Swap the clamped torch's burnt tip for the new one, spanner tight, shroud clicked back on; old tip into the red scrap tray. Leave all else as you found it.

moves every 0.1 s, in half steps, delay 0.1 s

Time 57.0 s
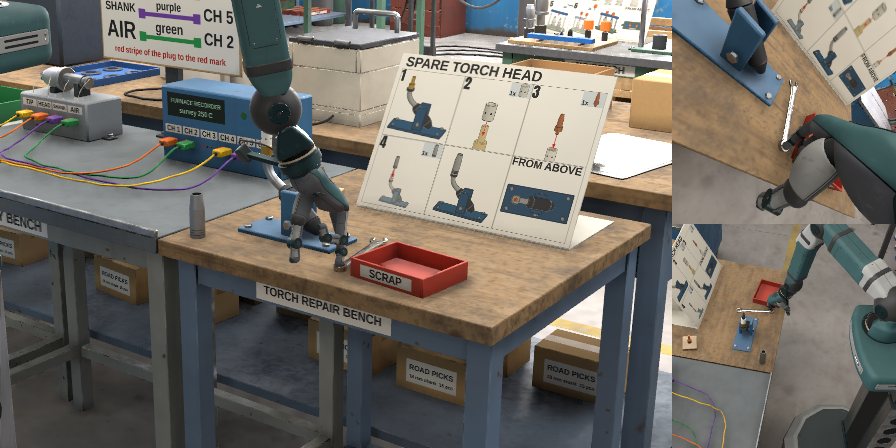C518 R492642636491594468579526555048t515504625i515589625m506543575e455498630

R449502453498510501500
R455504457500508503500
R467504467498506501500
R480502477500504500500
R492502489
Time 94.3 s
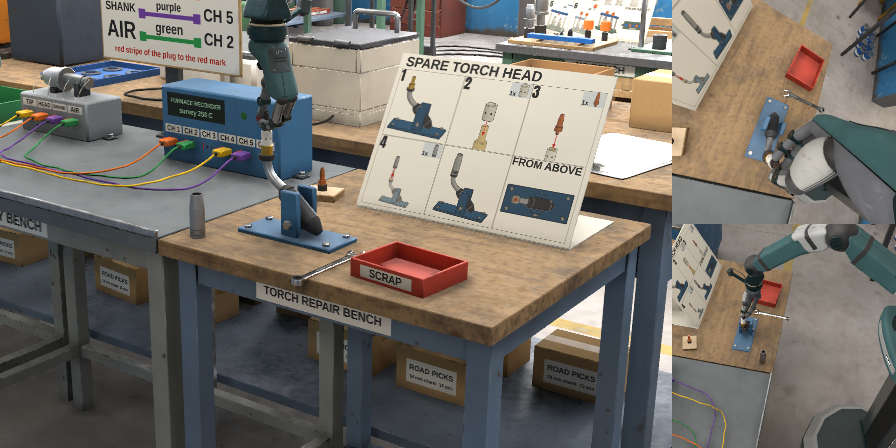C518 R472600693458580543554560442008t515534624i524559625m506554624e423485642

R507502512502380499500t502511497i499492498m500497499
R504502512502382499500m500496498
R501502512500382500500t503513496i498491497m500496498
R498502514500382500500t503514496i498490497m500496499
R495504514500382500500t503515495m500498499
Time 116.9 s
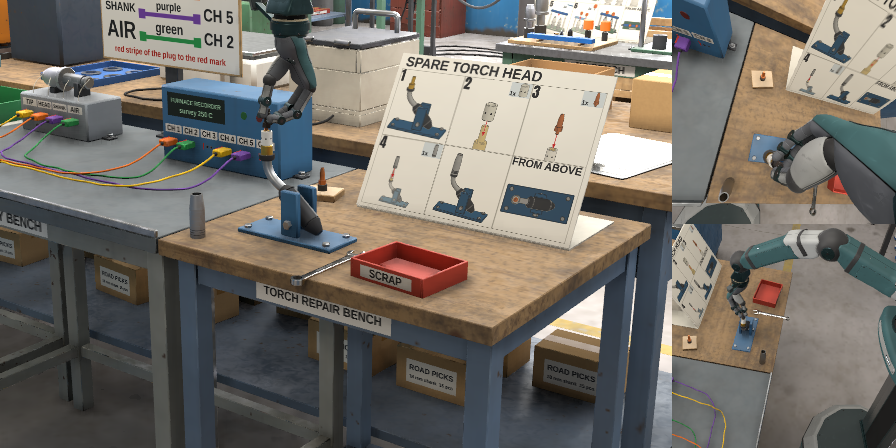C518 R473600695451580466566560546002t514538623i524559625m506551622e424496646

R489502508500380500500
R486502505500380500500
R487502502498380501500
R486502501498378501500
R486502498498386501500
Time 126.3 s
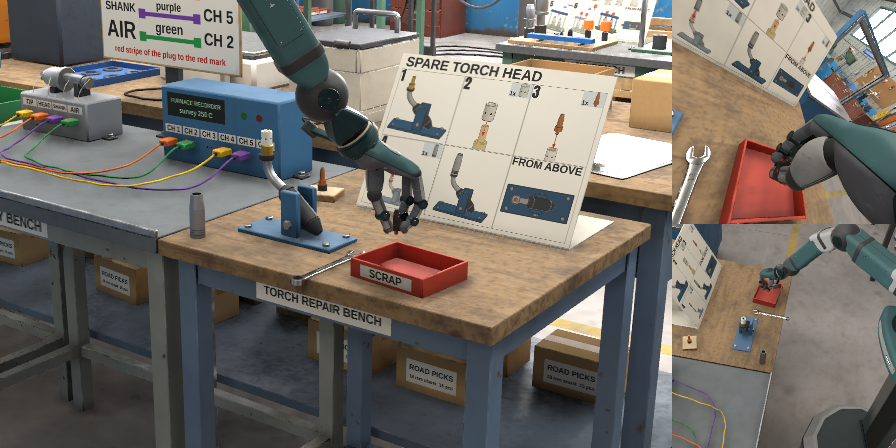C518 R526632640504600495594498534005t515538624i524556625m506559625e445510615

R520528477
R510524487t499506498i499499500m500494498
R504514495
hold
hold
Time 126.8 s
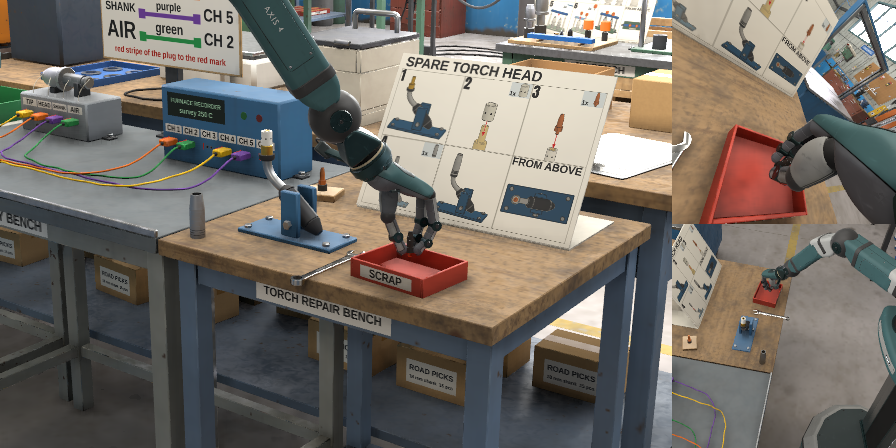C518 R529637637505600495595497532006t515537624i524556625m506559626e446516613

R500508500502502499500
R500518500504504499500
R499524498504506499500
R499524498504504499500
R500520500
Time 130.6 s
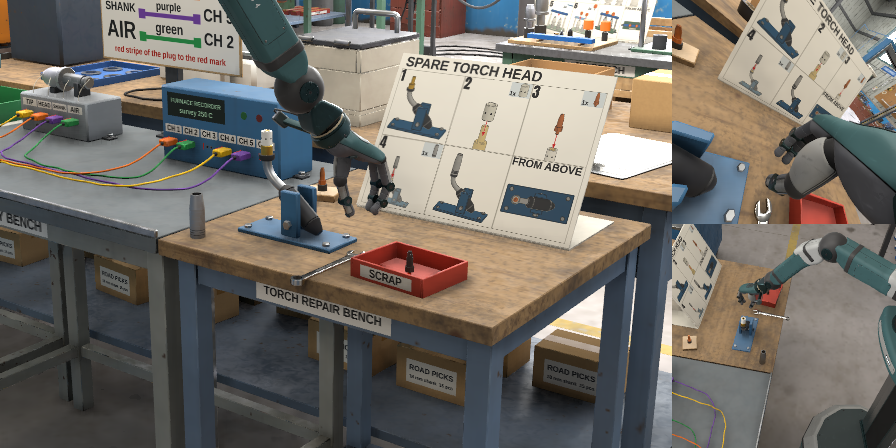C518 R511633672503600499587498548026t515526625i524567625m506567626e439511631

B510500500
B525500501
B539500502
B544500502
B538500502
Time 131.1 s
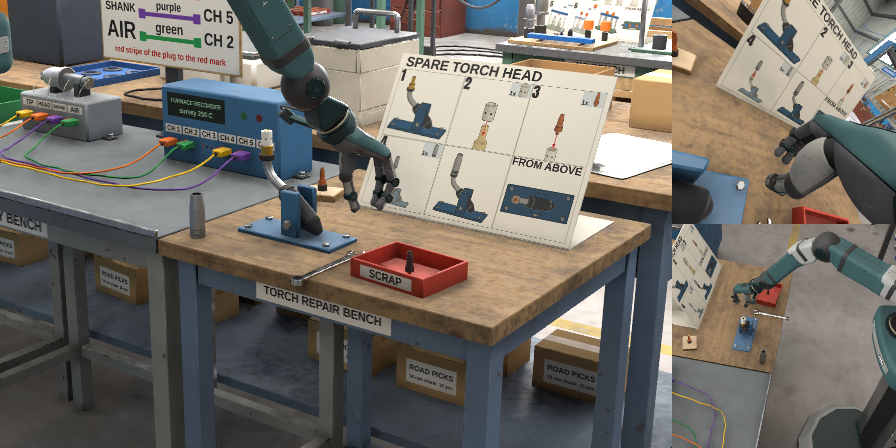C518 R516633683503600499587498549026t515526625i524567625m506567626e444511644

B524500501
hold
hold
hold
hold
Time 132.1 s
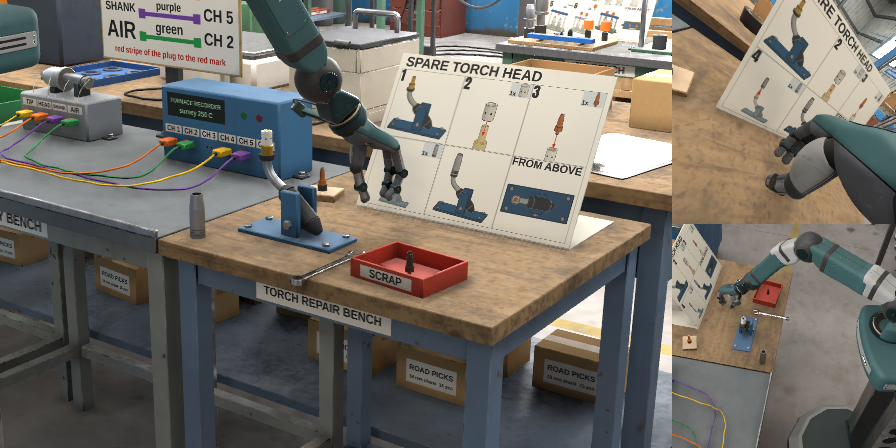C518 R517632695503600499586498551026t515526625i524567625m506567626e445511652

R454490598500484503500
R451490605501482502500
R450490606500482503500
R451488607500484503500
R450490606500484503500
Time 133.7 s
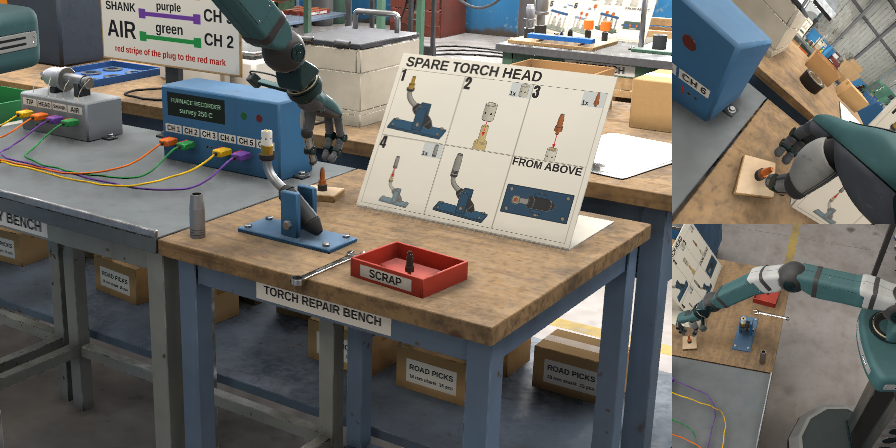C518 R494630745499600498569502573026t515526625i524567625m506567626e430522672

hold
R500512500
R500524500
R499536498
R499540498
R500538500
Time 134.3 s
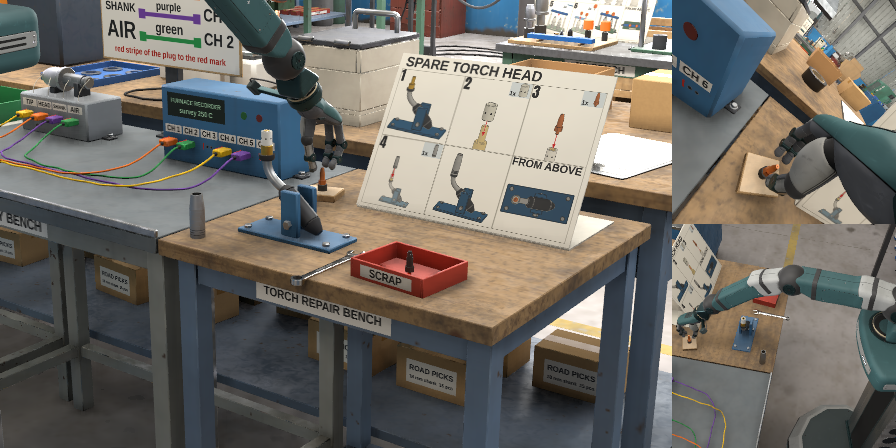C518 R494635745499600498569502573026t515526625i524567625m506567626e430529672

R500528500
R500516500
hold
hold
Rt500506500i500495500m500494500
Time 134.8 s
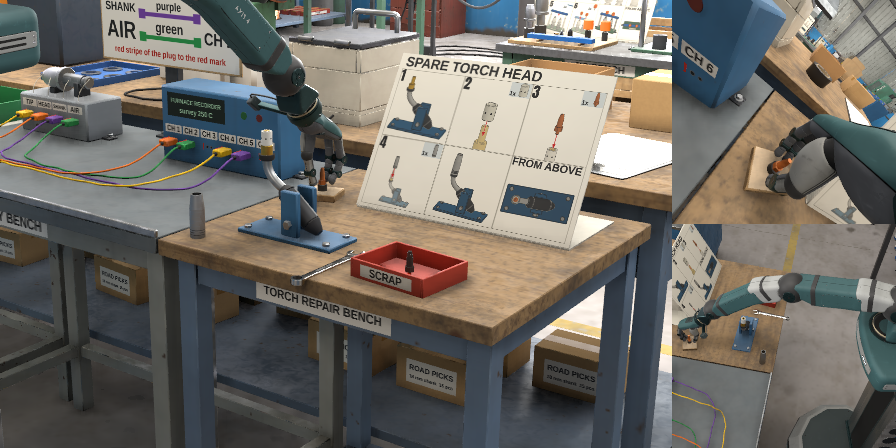C518 R494640745499600498569502573026t515526625i524567625m506567626e429533671

hold
Rt500505500i500495500m500494500
Rt500505500i500495500m500494500
Rt500505500i500495500m500494500
Rt500505500i500495500m500499499
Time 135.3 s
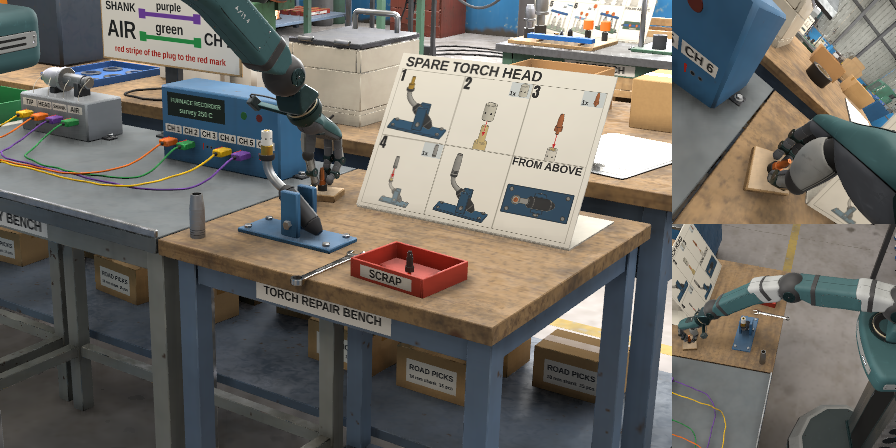C518 R494640745499600498569502573011t515534625i524560626m506559626e429533671

Rt500500499i500494500
Ri500496500
Rt500505499i500498499m500495499
Rt501511497i499498498m500494498
Rt501509498i499500499m500495499
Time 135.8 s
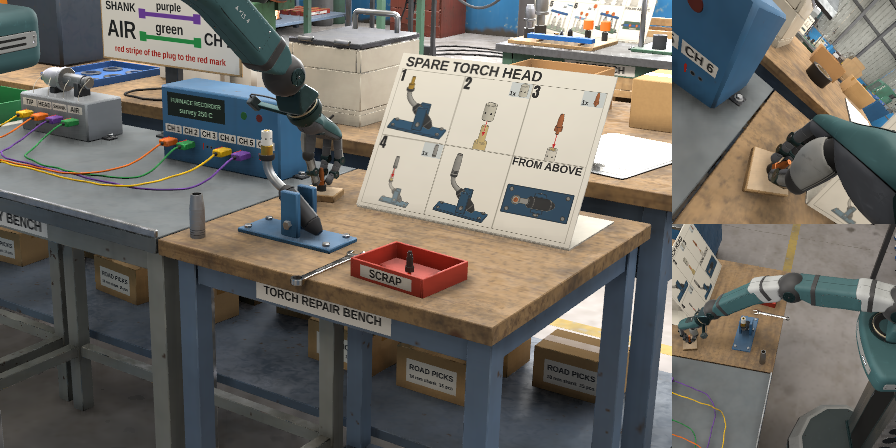C518 R494640745499600498569502573007t515535624i524556626m506558626e429533671

Ri499498499m500495498
Rm500494498
R500496500t500507498
R500490500
R500486500
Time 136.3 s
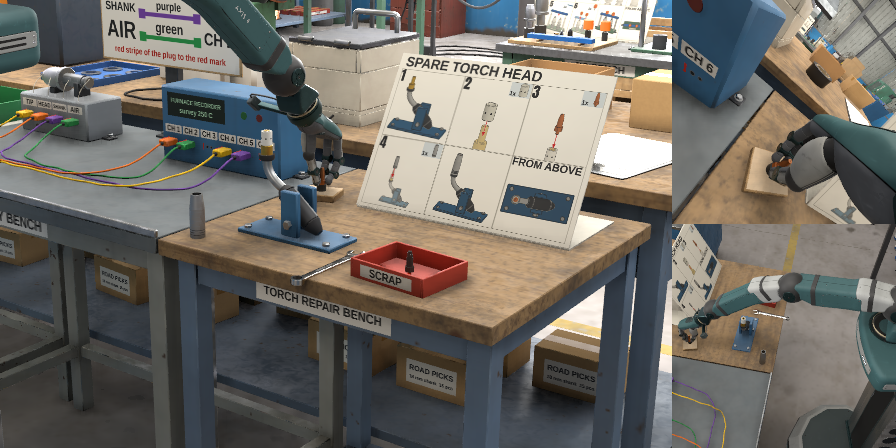C518 R494640745499600498569502573006t516536624i524557625m507558626e429532671

R500482500
R500478500
R500470500
R500470500
R500474500
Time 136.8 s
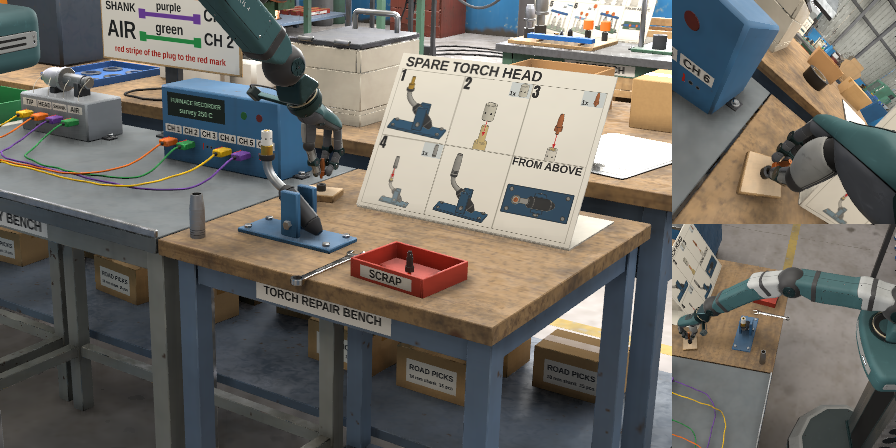C518 R494634745499600499569502573006t516536624i524557625m507558626e430525672

hold
R500494500
hold
hold
R500490497
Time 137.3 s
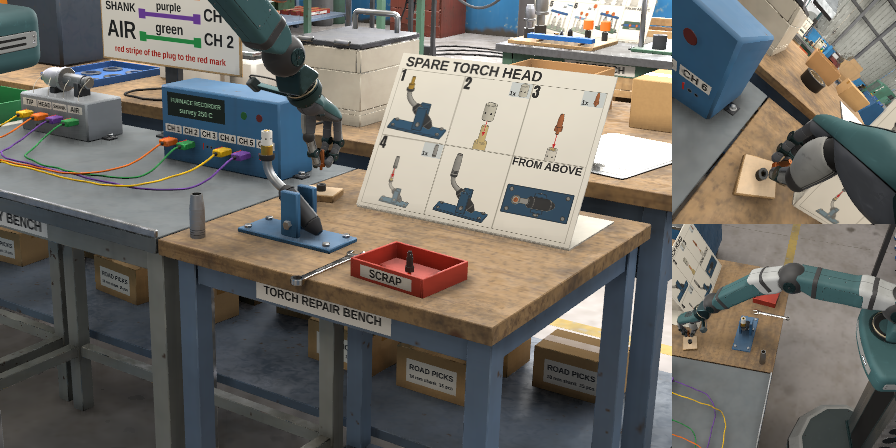C518 R494631745499600498569502573006t516536624i524557625m507558626e430523672

R497478492
R489462476500500497500
R481452459
R477446450501498494500m499493497
R477450450t500508497m499493496
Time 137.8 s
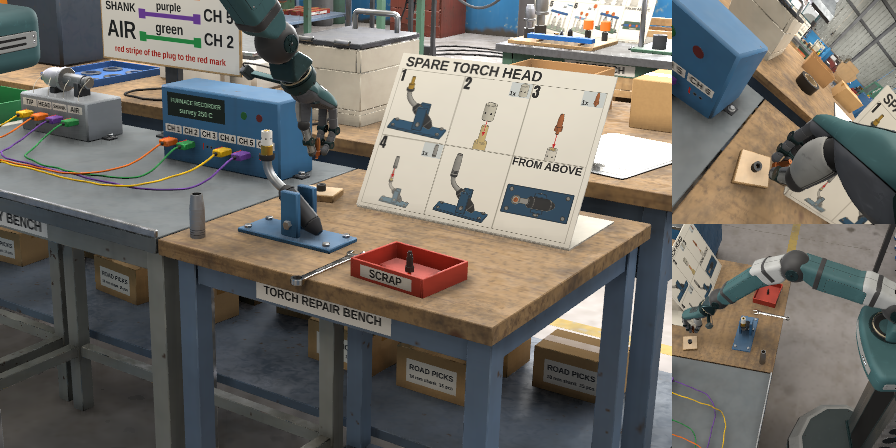C518 R491622738502600499568499573006t516536624i523556625m506558626e430506670

R483464460500498497500t500509497i500497499m500492496
R490476473499500498500t500510497i499496499
hold
R499496496t499506498i499498499m499496498
Rm499495498
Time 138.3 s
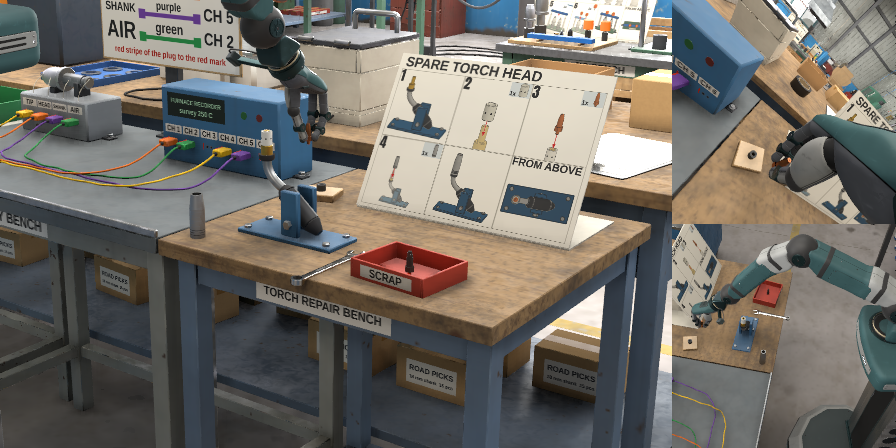C518 R488616731503600499568498573005t516537624i524557625m506556625e429497668

hold
B499500500
B490500501
B475500501
B461500500
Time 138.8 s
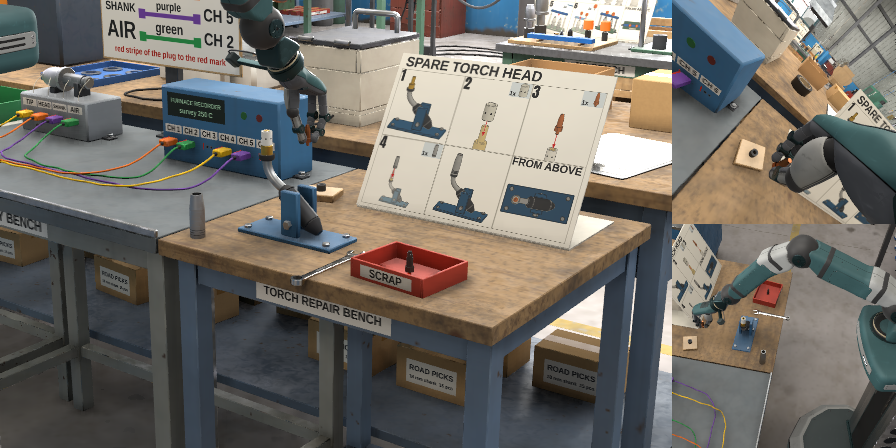C518 R487617729503600498568499574005t516537624i524557625m506556625e427497664

B457500499
B464500499
B479500500
hold
hold
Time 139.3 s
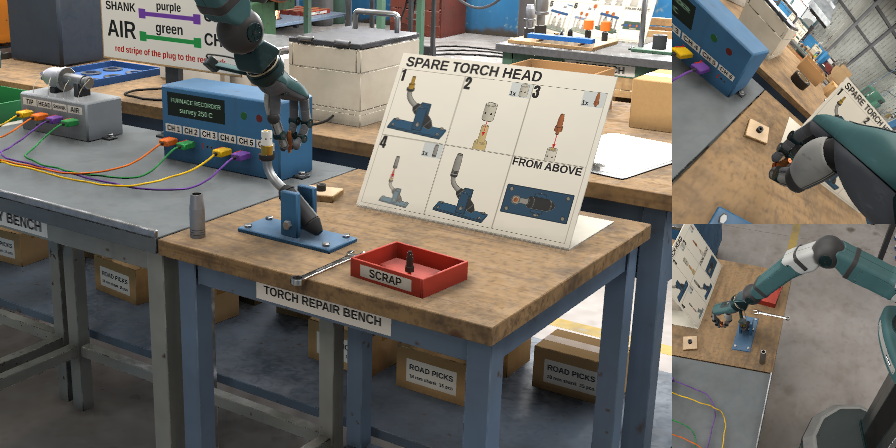C518 R480616714503600499568498573005t516537624i524557625m506556625e422497651

hold
hold
R494486489
R490474480500500497500
R483452460
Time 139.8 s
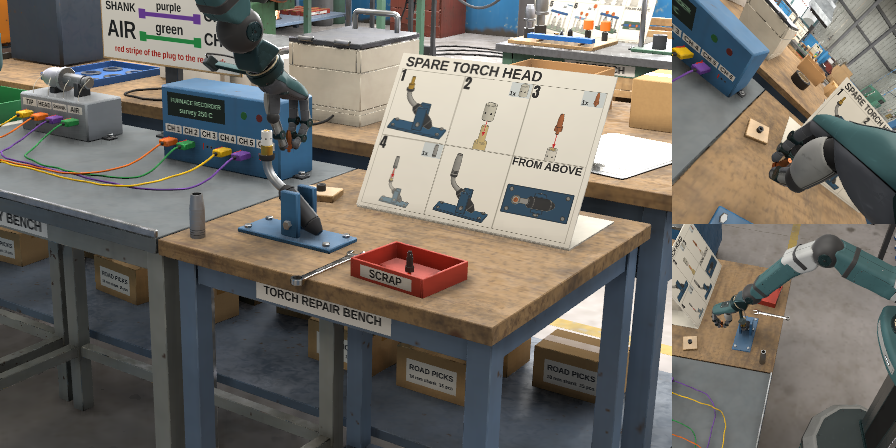C518 R480614713504600499568498573005t516537624i524557625m506556625e421493650

R476436445501498494500
R472426436500498493500
R472428436500500493500t499508498i499496499
R475442444499500496500m500494497
R481462454499500496500t500509498
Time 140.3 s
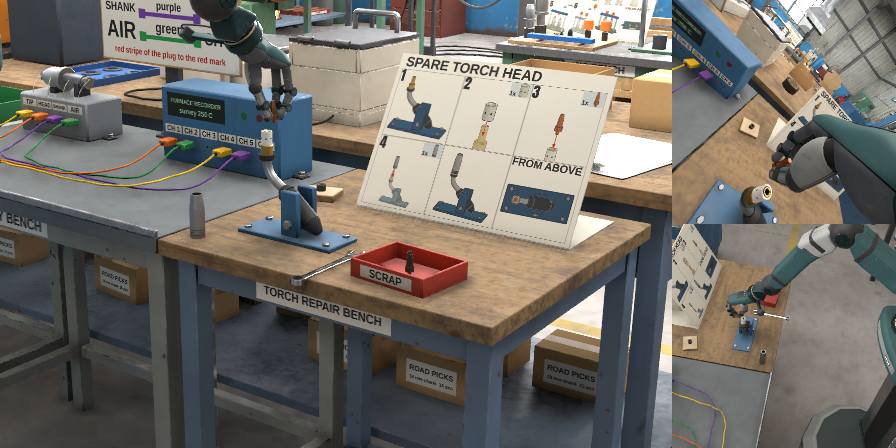C518 R473597698510600500567493574005t515537624i524556625m506556625e416473641

R488488471
R496510488t500508498
R500514497t500506498i500498499m500495498
hold
hold
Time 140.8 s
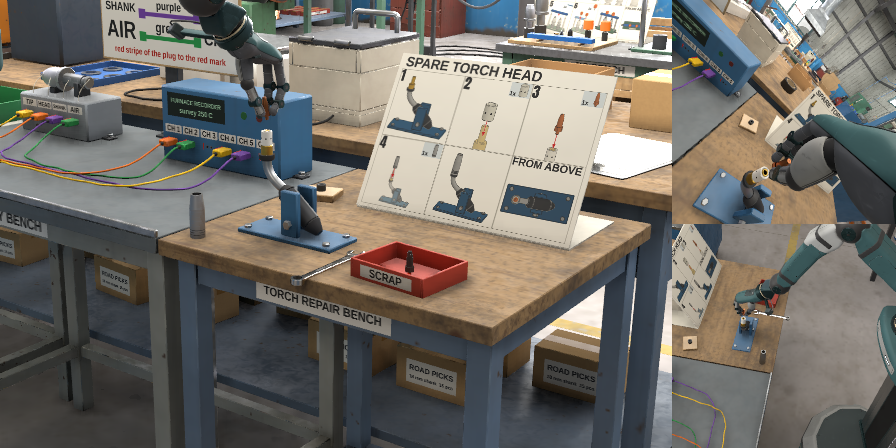C518 R472597694511599500567493574005t515536624i524557625m506556625e415471640

hold
R500500500
hold
hold
R500502500500502503500
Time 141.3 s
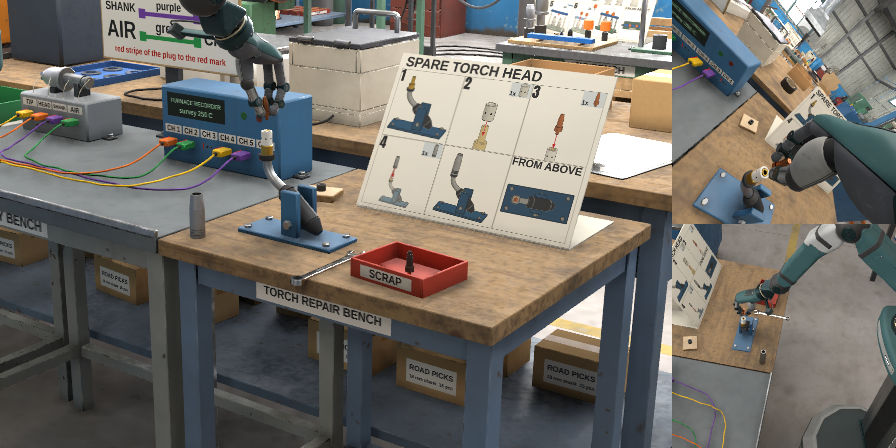C518 R472597694511599500567493574005t515537624i524557625m506556625e415471640

R500506500499504506500
R503508500499504506500
R503510500499504506500
R503510500499506508500
R500512500499506508500
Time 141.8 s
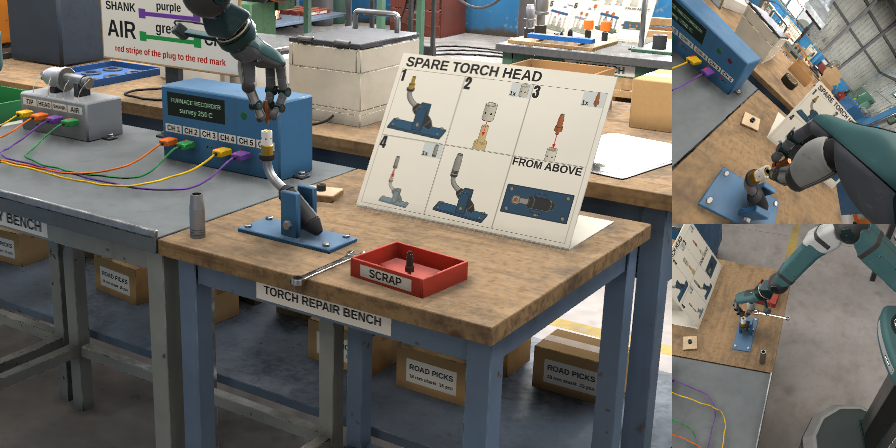C518 R472599694505600498570498571005t515537624i524557625m506556625e416473640

R500512500
R500512500500502503500
R502512499
R502512499
R500508500
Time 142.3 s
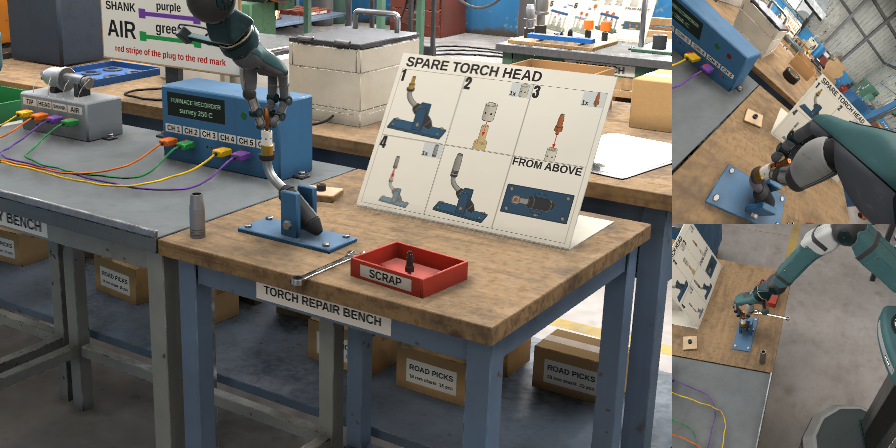C518 R472602694502600498572500570005t515536624i524556625m506556625e417475641

hold
Rt500508498i499497500
Rt500509497i499497499
Rt500507498m500496498
Rt500502499i500499499m500499499
Rt500499500i500501500m500501500
Rt500497500i500504500m500503500
Rt500495500i500506500m500505500
Rt500490500i500511500m500512500
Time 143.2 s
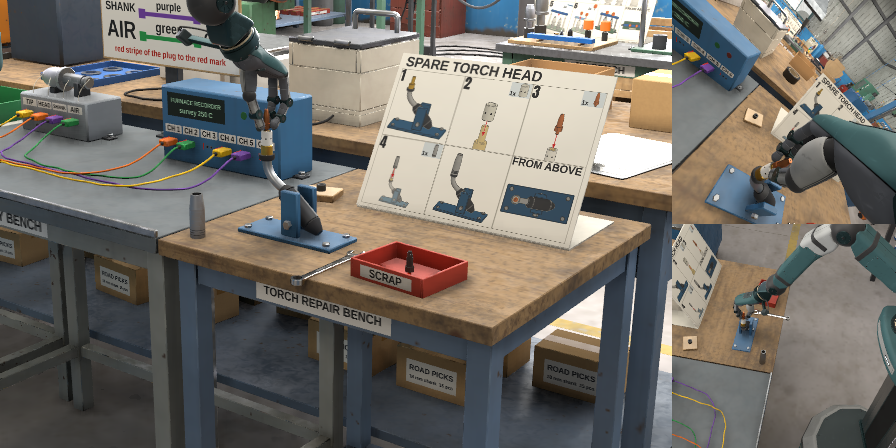C518 R472602694502600498572500570010t515534624i524559625m506558625e418475641

Rt500493500i500508500m500512500
Rm500507501
Rm500501501
hold
Rm500498500
hold
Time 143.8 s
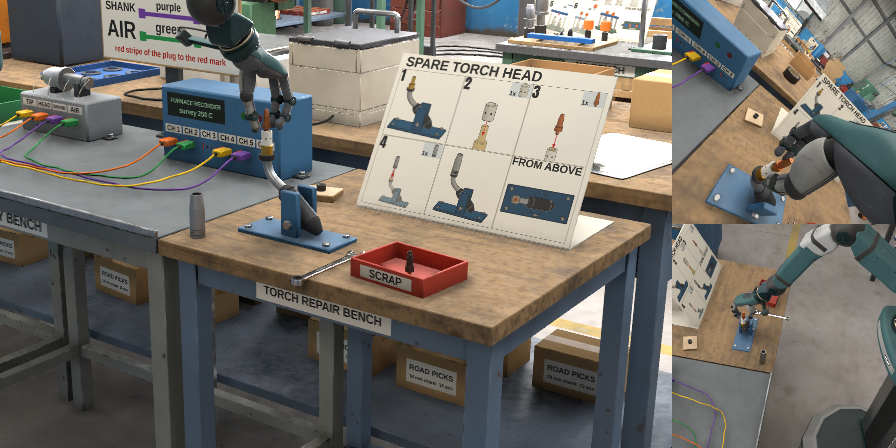C518 R472603694502600498572500570027t515526624i524568625m506568625e418475641

hold
R501500502496500505500
R501498502490500510500
R504496502488500514500
R504496502488502514500
R503498500486502515500
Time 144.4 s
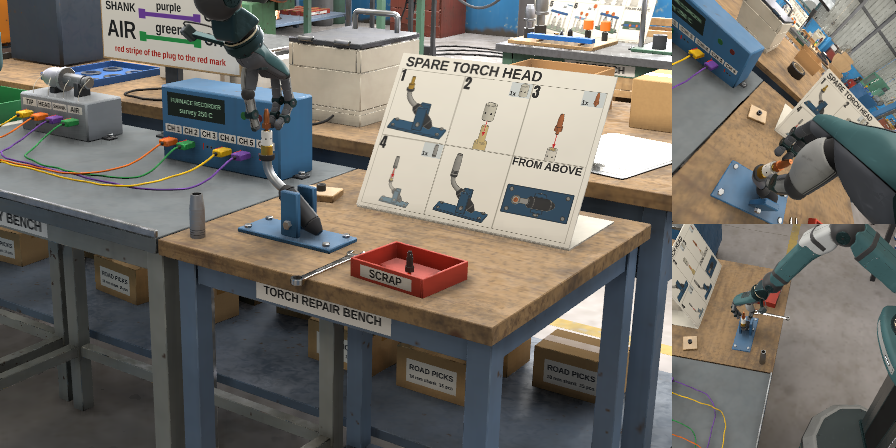C518 R472602694495600491571509569027t515526624i524568625m506567625e418476641

R502496503488502517500
R502496503488502517500
R504498502486502515500
R504498502485502516500
R504498502485502516500
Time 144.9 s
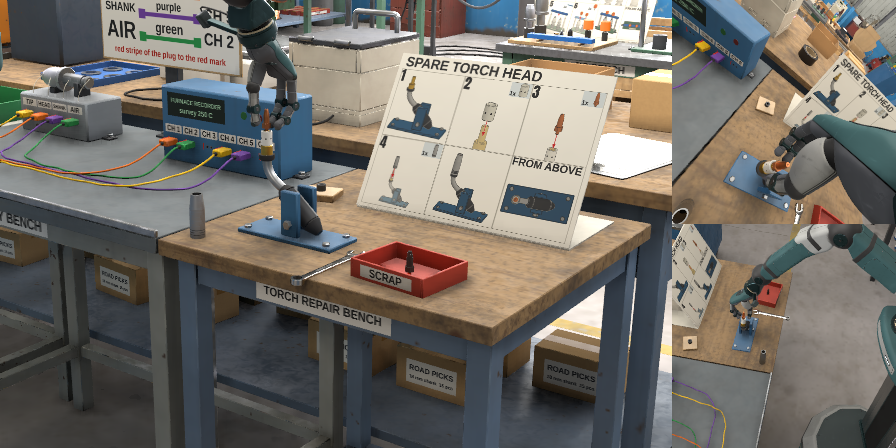C518 R472601694481596480570528566027t515526624i524568625m506567625e419480643

R502498503485502516500
R502498503486502515500
R504498502486502515500
R504498502486502515500
R504500502486502515500
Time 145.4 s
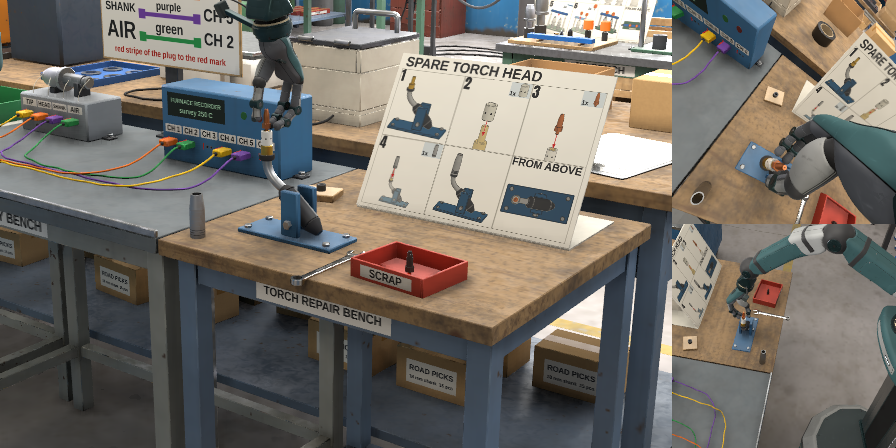C518 R472601694466589469566546560027t515526624i524568625m506567625e422487645

R502500503486502515500
R501500502488502514500
R501498502490502513500
R503498500493500508500
hold
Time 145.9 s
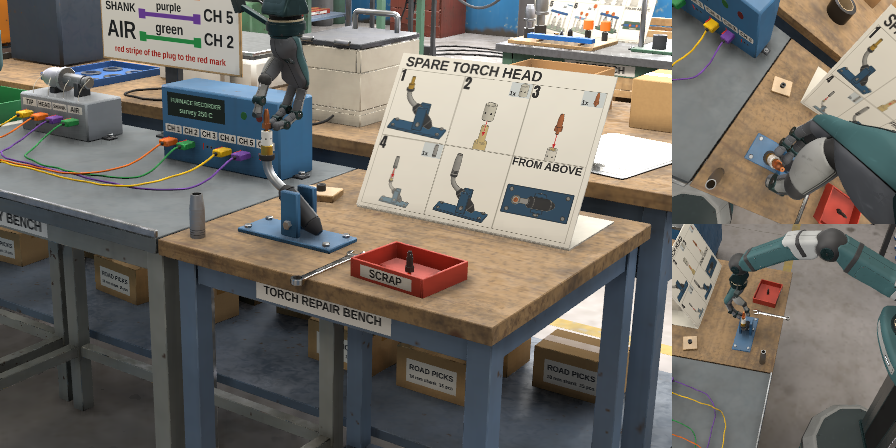C518 R473600695455580460560560553027t515526624i524568625m506567625e424495647

hold
hold
R495500504500460500500
R490502507500418500500
R489502508500398500500
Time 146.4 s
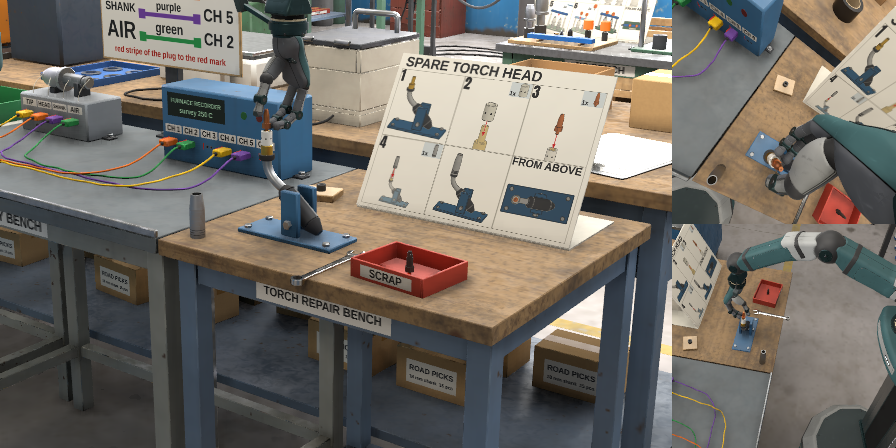C518 R472600695463580452549560563027t515526624i524568625m506567625e424496648

R489500506500396500500
R488498501500396500500
R490498500500404500500t500505500i500497501m500495500
R493500500500438500500
Rt500505500i500496500m500495500
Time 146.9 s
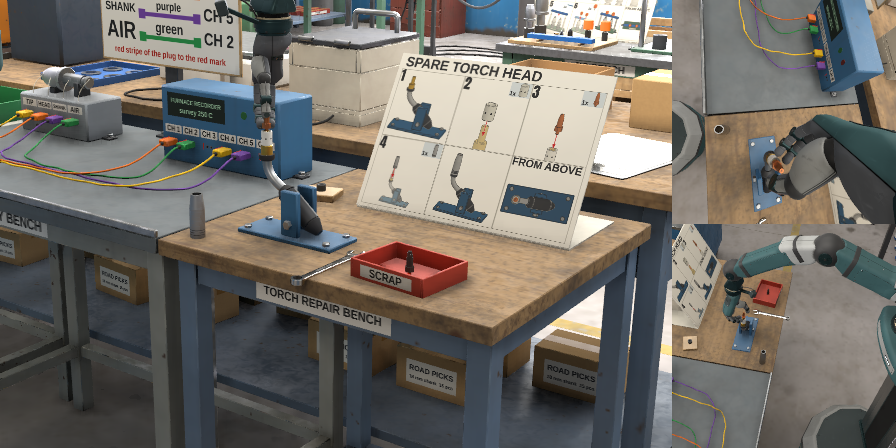C518 R472600695514580442482560578023t515528624i524567626m506565625e420494651

Rt500504500i500494500m500495500
Rt500504500i500494500m500498500
R500500500500500500500t500499500i500494500m500500499
Ri500494499
Ri500494500
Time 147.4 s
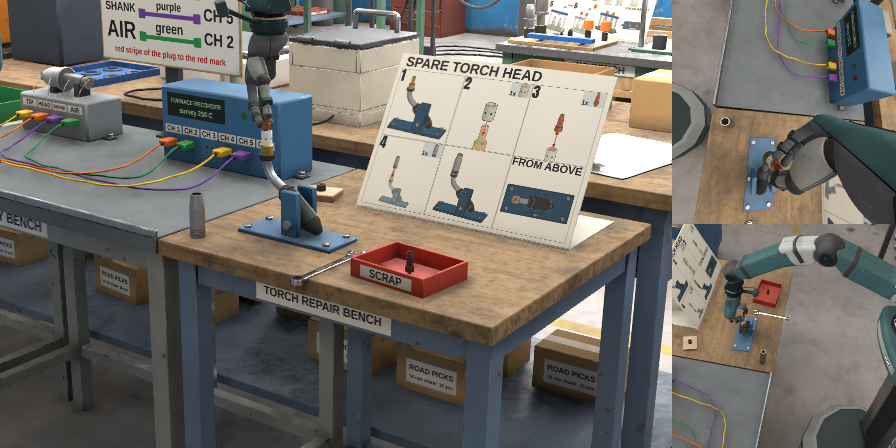C518 R472600695516580442479560577015t515531625i524558626m506562625e420494651

Ri500495500
Ri499494500
Rt500506499i499498499m500498500
Rt500510498i499497498m500497499
R500500497500492500500m500497499
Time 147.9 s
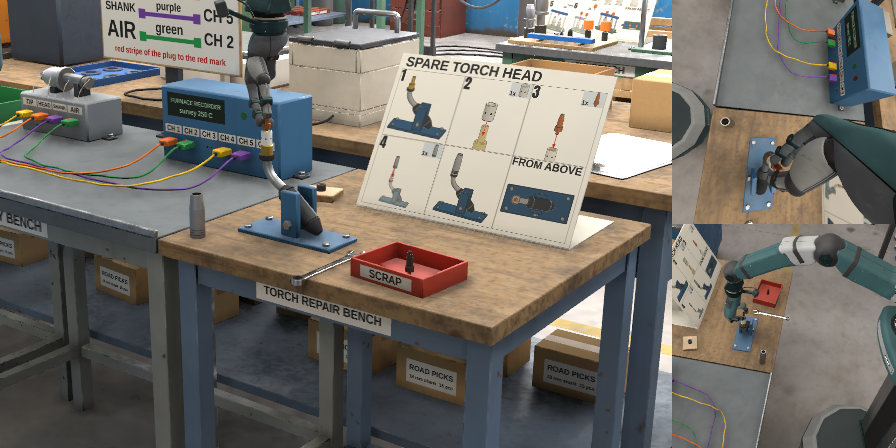C518 R472600695516580442479560577011t515531625i524552626m506562625e420494651

R496500498500456500500t501509498i499497499m500496499
R492502496500418500500t501510497m500494498
R490502493500396500500t501511497i498495498
R492502493498398501500t500513496i498494497m500495498
R496502495498434501500t500515495i498494497
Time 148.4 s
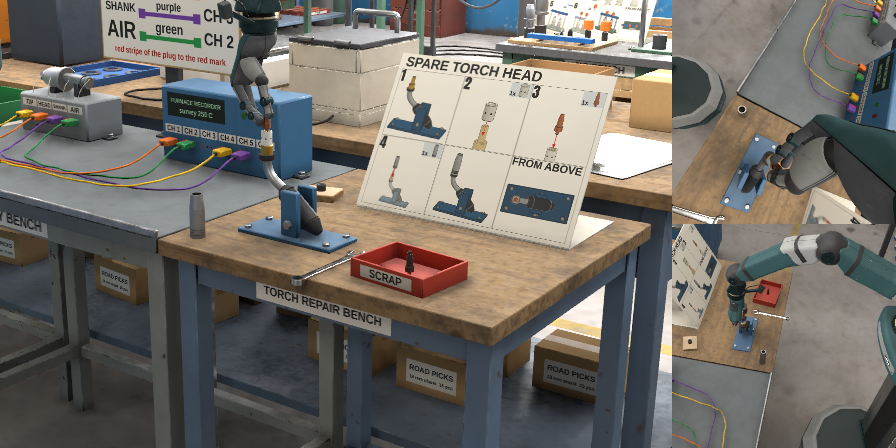C518 R471600695546580461440560553008t517533624i523552625m506560624e418488651

R500502500498482501500t499516495i499494498m500495498
R505502506498544501500t498515495
R509502508500592500500t497515495
R513502508500618500500i499497499m500494498
R515502506500624500500
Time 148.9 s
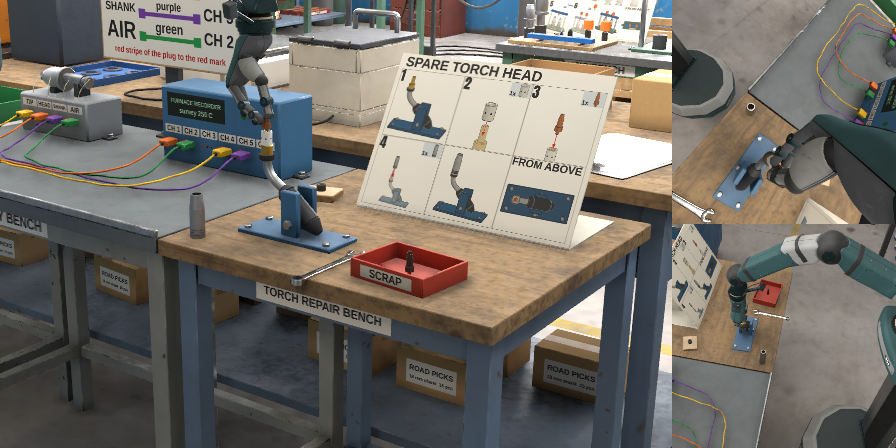C518 R471600695535580451454560565006t517534624i523549624m506561624e419492651

R515502504500624500500
R516502498500624500500
R515504494500624500500
R513504490500624500500
R510504487500624500500
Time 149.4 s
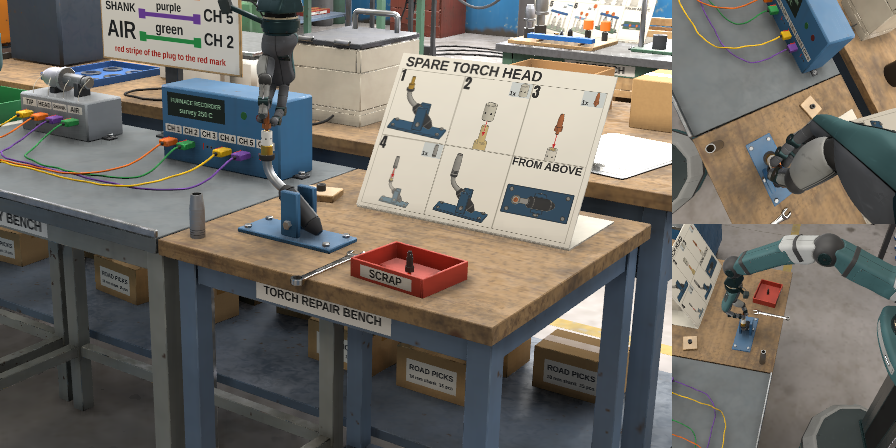C518 R472600695473580447537560571006t517534624i523549624m506561624e424496648

R506504485498624501500
R505504484498624501500t497514495i499499499m500492497
R501504482498624501500t500514495i499497498m500493498
R497504482498624501500
R494504482500624503500
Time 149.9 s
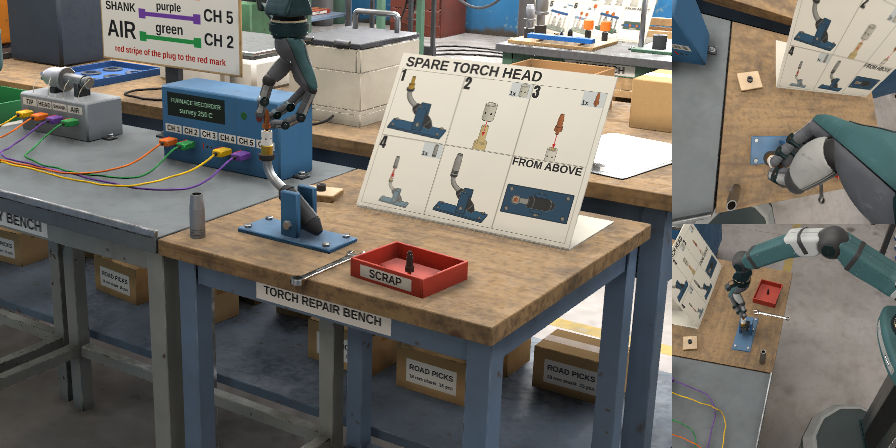C518 R473600695440580501580560500006t517535624i523550624m506561624e425489643

R490504483498622501500
R486504485498624501500
R484504489500624503500
R481504492500624503500
R481504494500622503500
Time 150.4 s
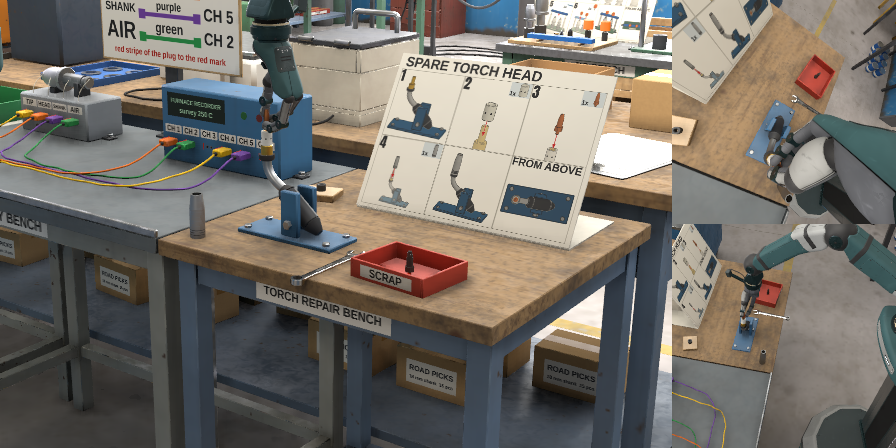C518 R473600694473580554537560429006t518535624i524550624m506561625e421481642

R482504499498622501500
R480502503498622501500
R481502504498616501500t497513496
R486504505498576501500
Rt498510497i499497499m500495498
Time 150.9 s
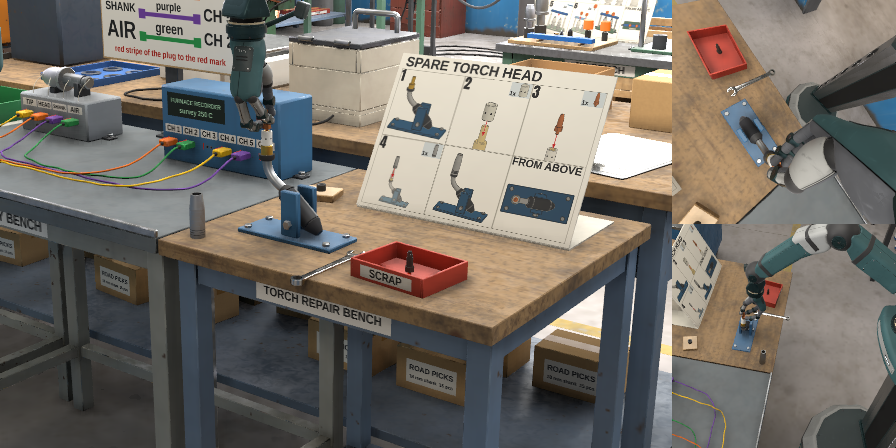C518 R472600693532580551457560433006t518535624i524550624m506561625e418479645

R494502502500506500500t499504499i500499500m500498500
Rt500499500i500501500m500502500
Rt500497500i500504500m500504500
Rt500496499i501506500m500506500
Rt498493499i501514501
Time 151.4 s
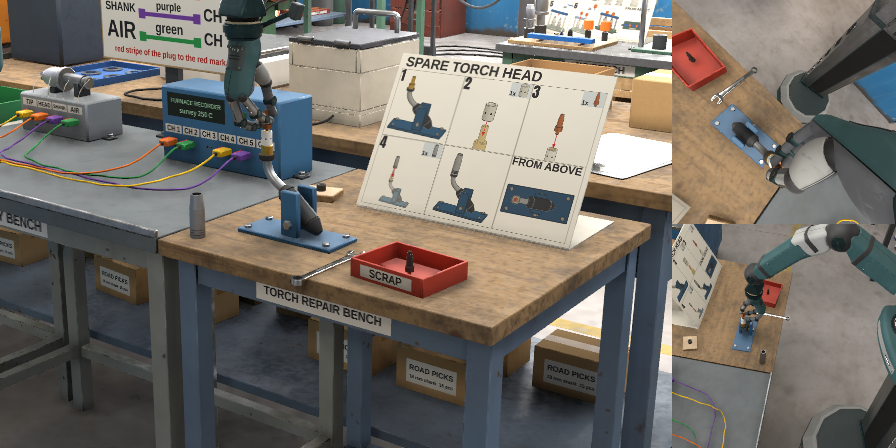C518 R472600693535580549453560435010t518532624i524551623m506563625e417479645

Rt498494500i501519502
Rt498497500i501520502
Rt498500501i500520503m501500500
R499508498i500520503
Ri500505501
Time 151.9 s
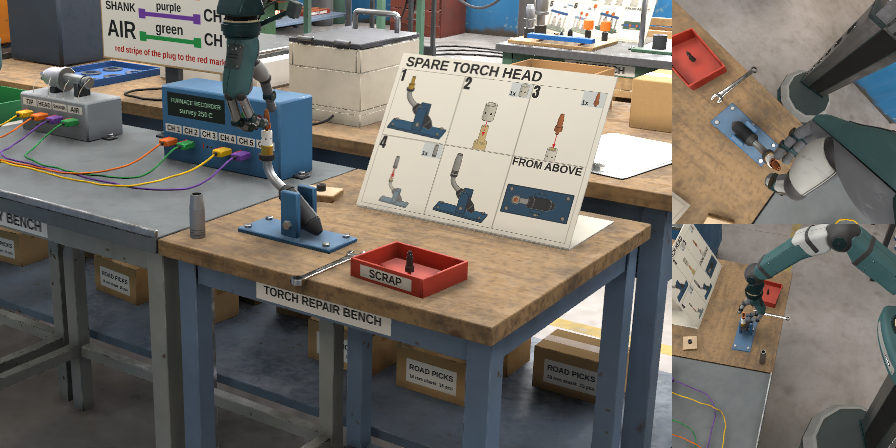C518 R471600694535580549453560435028t516527624i524572625m506567625e417479645

Ri500494500
Ri500491501
R502498499500492500500i500494500
R506500498500452500500i500497500
R509500496500410500500
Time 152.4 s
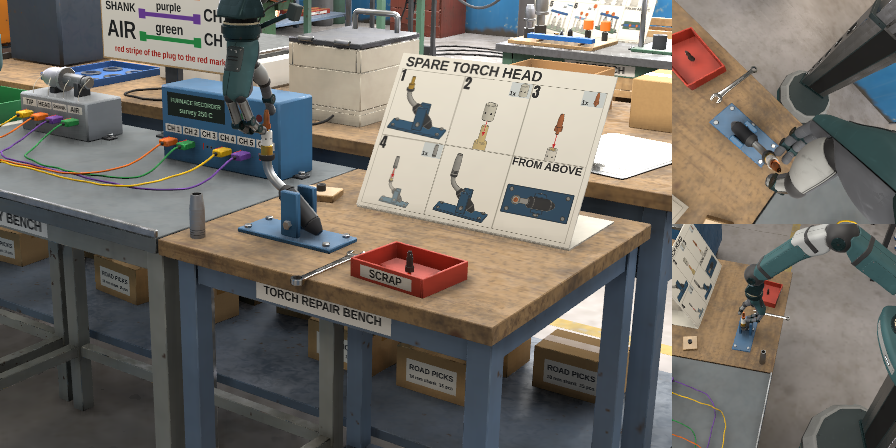C518 R471600694533580551457560433025t515527625i524568625m507567625e418479644

R512500496500388500500
R512500499500382500500
R513500500500380500500
R512500503500380500500
R510500507500382500500
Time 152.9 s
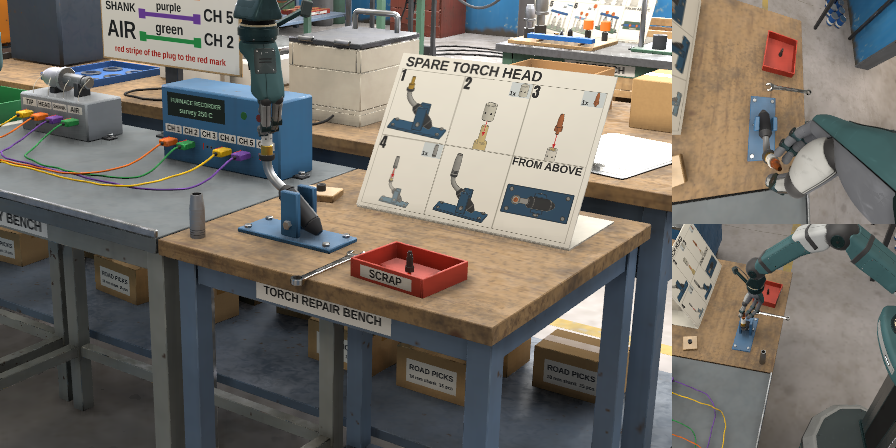C518 R472600693474580554534560428025t515527625i524567625m507567625e422483642

R510500510502382499500
R508500511502382499500
R504500512500382500500
R501500512500380500500
R500500513500382500500
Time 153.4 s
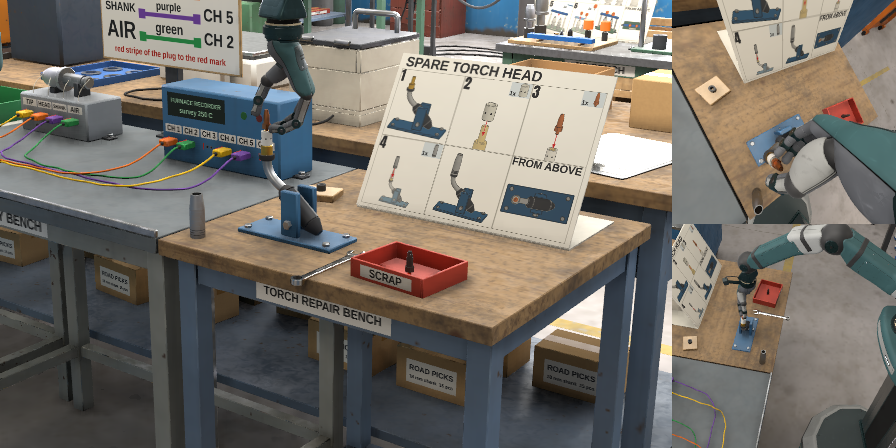C518 R473600694440580504579560494025t515527625i524567625m507567625e425491644

R497500512500382500500
R494500512500382500500
R491500512502380499500
R489500508500382500500
R489498506500382500500
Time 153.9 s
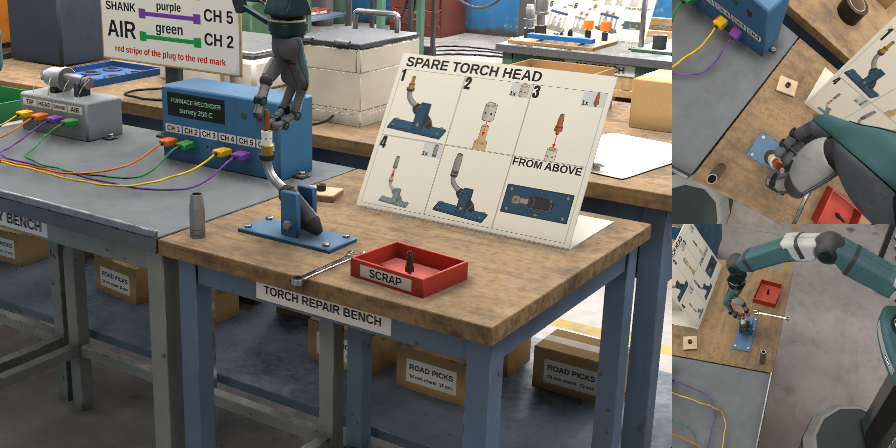C518 R472601695468580450543560567025t515527625i524567625m507567625e423496649

R487500502500382500500
R487500500500382500500
R486498498500382500500
R488500494500382500500
R490500493500382500500
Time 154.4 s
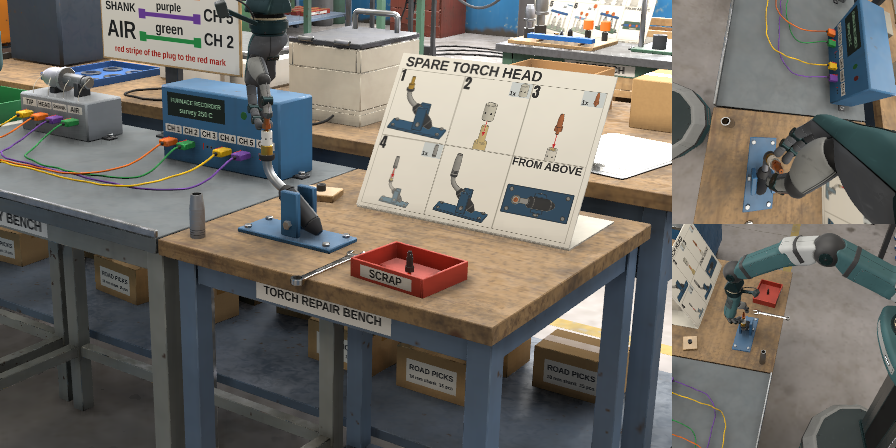C518 R471600695528580447463560571025t515527625i524567625m507567625e419491651

R491500492498382501500
R494498489498382501500
R495500486500382500500
R499500486500382500500t500506500i500495500m500496500
R502500486500382500500
